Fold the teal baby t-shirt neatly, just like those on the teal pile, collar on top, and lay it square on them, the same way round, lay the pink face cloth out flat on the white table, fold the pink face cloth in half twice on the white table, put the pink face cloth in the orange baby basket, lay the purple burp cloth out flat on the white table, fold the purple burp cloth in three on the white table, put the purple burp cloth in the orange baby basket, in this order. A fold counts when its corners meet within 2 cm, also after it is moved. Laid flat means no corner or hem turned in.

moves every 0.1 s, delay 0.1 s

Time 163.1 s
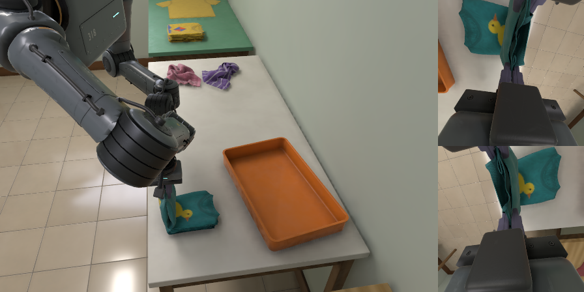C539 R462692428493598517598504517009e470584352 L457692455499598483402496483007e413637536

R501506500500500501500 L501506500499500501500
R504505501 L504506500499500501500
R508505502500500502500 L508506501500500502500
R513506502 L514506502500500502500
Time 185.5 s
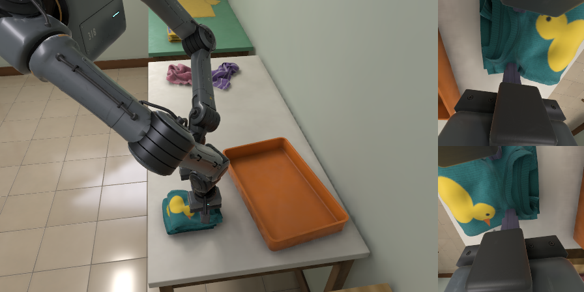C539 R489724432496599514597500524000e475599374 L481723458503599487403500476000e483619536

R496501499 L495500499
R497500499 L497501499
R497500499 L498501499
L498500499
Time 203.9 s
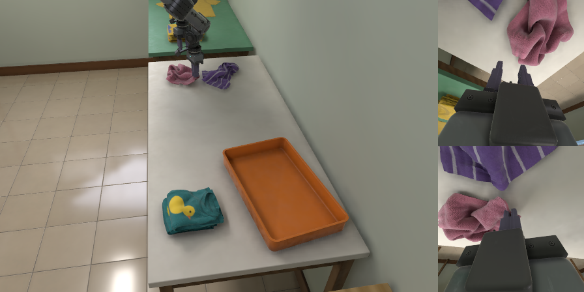C539 R469718666500600501550501413003e461609604 L452704710500600500417500444036e426607774

R495482493
R496487495
R497494498
hold
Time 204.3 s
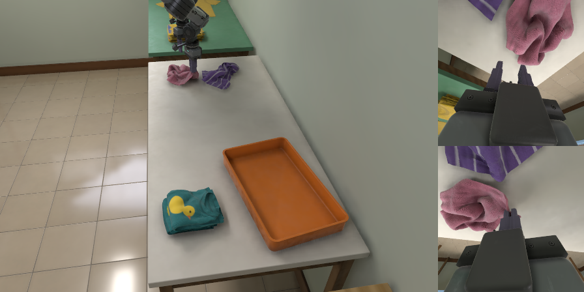C539 R467711663500600500550501413003e462607598 L452704710500600500417500444036e426607774

hold
hold
R500500500
R500498500500499499500
R500492500
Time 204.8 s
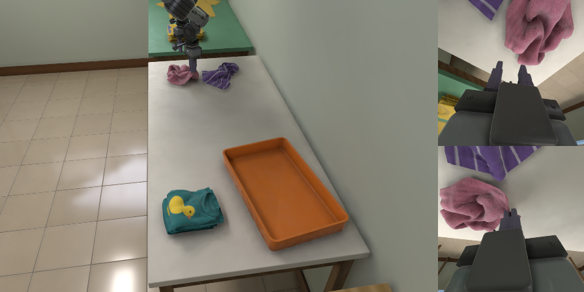C539 R467711663500600500550500413003e462607598 L452704710500600500417500444036e426607774

R499486500501499500500
R500482499501498499500
R500478499502498499500e507489491
R499474499502497499500
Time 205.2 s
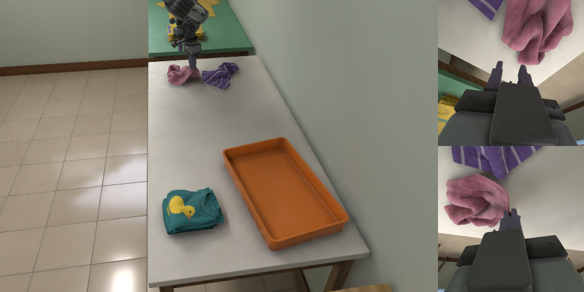C539 R467706663501600502552501414003e463605595 L452704710500600500417500444036e426607774

R498469499502497499500
R498463500503497499500
R499459500504496498500
R500455500504495498500e510476486
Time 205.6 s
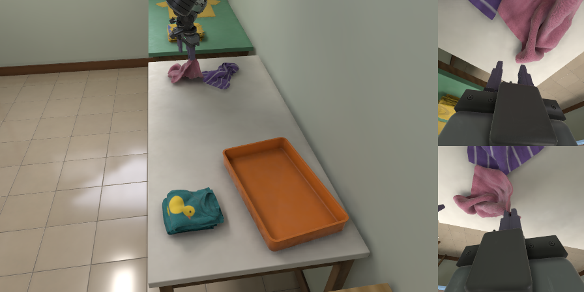C539 R466692663503600506555503417003e466599589 L452704710500600500417500444036e426607774

R500452501504495498500e515467490
R500451501504495498500e517459493
R500452501504495498500e516456493
R501453501504496498500e513455494
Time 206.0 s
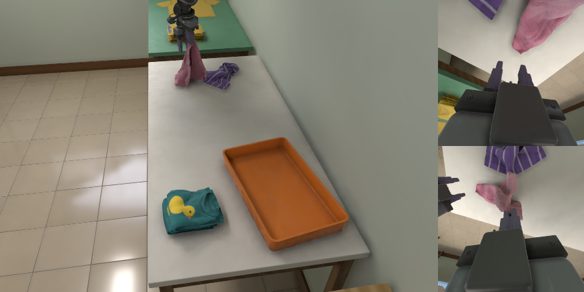C539 R466671663506599513561506421003e472585584 L452704710500600500417500444036e426607774

R500455501503496499500e511455494
R500459501503496499500e507459494
R501464502503497499500
R501469502503497499500
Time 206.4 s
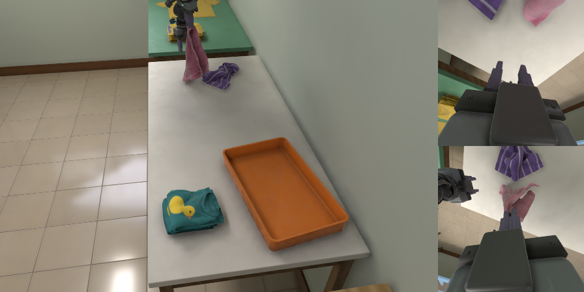C539 R466651664508598519566509425003e476566581 L452704710500600500417500444036e426608774

R501474502502497499500e501476495
R501478501502498499500e500472498
R502482501502498499500
R501486501
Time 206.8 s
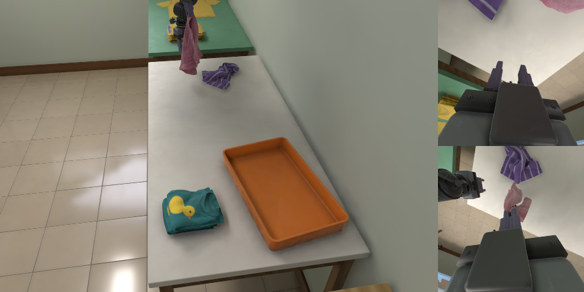C539 R467638664509597522569510428003e477555579 L452704710500600500417500444036e426607774

R500489501501499500500
hold
R500499500500499500500
hold
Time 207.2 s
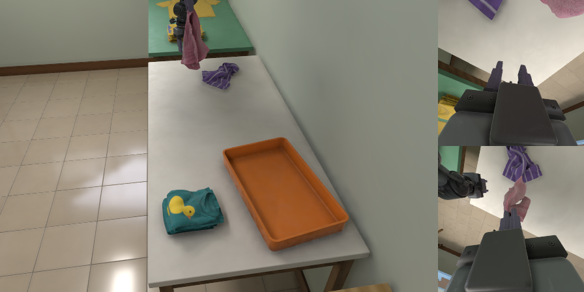C539 R467634665509597524570511429003e476552578 L452704710500600500417500444036e426607774

hold
hold
hold
hold
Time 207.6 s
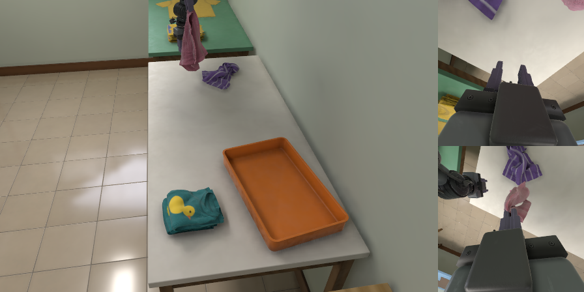C539 R467634665509597524570511429003e476552578 L452704710500600500417500444036e426607774

hold
hold
hold
B500499500
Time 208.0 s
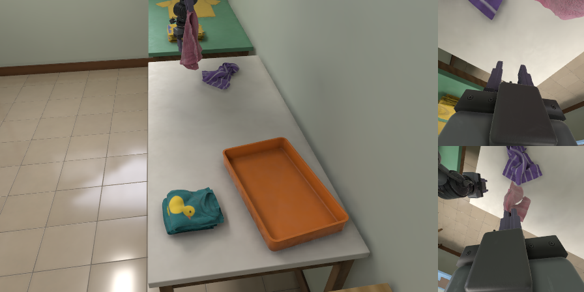C539 R467634665509597524570511429003e476552578 L452704710500600500417500444036e426607774

B498494500
B496484500
B494473500
B491463500
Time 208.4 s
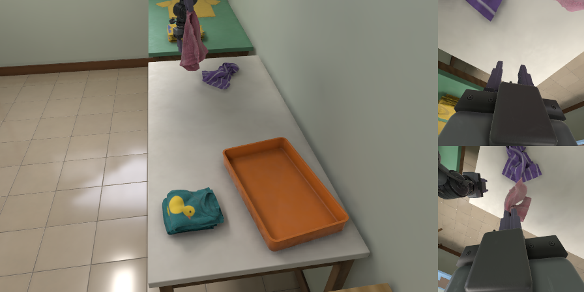C539 R467634662509597524570511429003e476552575 L452704708500600500417500444036e425607771

B488455500
B487448500
B486443500
B485439500
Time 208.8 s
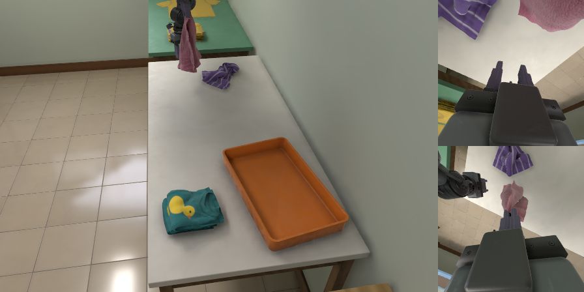C539 R465634642509597524570511429003e474552555 L450704688500600500417500444036e423607751

B484437500
B484437500
B484438500
B485442500
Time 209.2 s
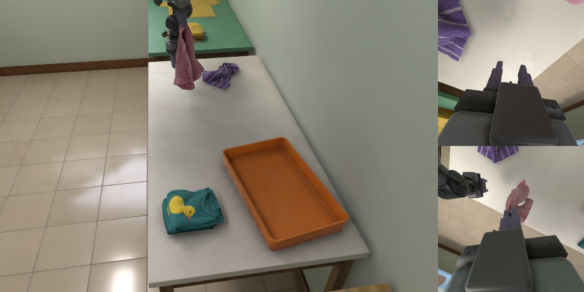C539 R462634609509597524570511429003e471552520 L447704655500600500417500444036e420607716

B487447500
B489453501
B491461501
B492471500
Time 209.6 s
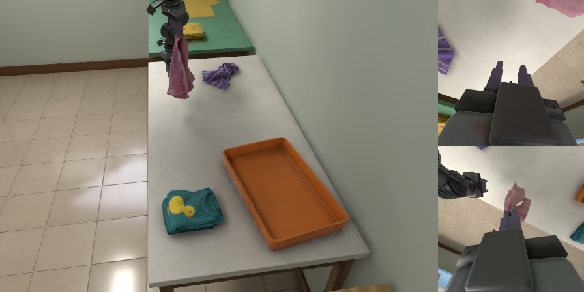C539 R460634588509597524570511429003e469552502 L445704634500600500417500444036e419607698

B495481500
B498491500
hold
hold
